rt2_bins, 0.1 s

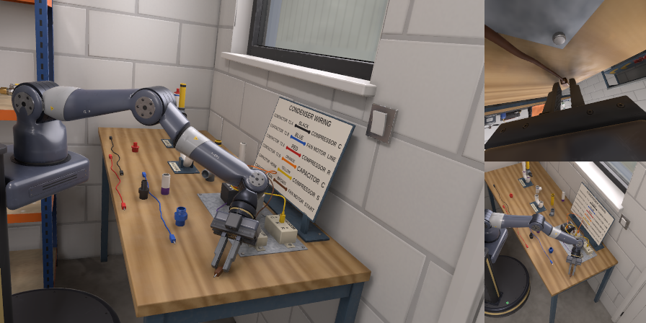R -49 -658 19, -77 -1 -64, 0 -100 1, 18. Base. Camera -786 -927 517, 90 31 -30, 36 -93 12

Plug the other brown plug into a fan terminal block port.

0 128 128 128 128 128 128 255 128 128 128
